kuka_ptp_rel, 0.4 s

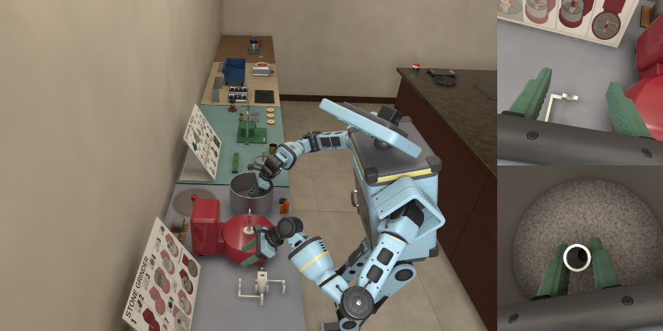R joints 66 47 -63 106 -137 71 45, 543 -229 62, 50 9 -86, 18 -98 0, 24. L joints 57 47 -39 119 -149 83 48, 553 274 183, 72 1 -70, 2 -100 0, 63. Torso joints 483. Base. Camera 534 1208 1197, 1 -83 -56, -100 -3 2

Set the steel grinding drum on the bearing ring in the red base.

R: PTP_REL {A1 1.23, A2 0.48, A3 0.91, A4 1.53, A5 1.51, A6 1.76, A7 0.05}
R: GRIP(8.3)
L: PTP_REL {A1 -0.15, A2 0.20, A3 0.10, A4 0.29, A5 0.04, A6 0.00, A7 0.11}
